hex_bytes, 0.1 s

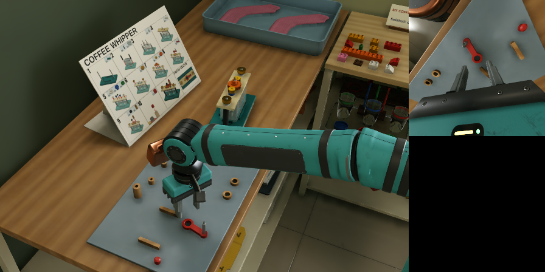R -36 902 738, 0 100 0, -82 0 -57, 42. Camera 980, 0 67 75, 100 -1 0

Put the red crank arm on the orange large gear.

8017FA8A28008008009D7
